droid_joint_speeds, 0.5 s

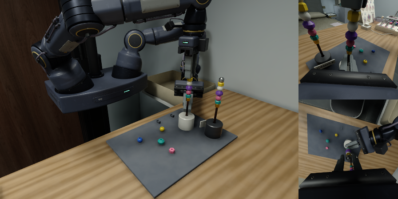R joints -14 70 62 57 113 -97 -134, 513 107 1001, 0 0 -100, -29 96 0, 24. L joints 57 63 53 116 132 3 -44, 514 106 870, 56 -72 -42, -79 -62 0, 6. Torso joints 498. Base. Camera 875 -366 1189, -70 57 -44, 64 77 -2

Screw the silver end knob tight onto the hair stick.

[-0.01, 0.00, 0.00, -0.01, 0.00, -0.01, -0.01, 0.85, 0.00, 0.00, 0.00, 0.00, 0.00, 0.00, 0.00, 1.00, 0.000, 0.000, 0.000, 0.000]
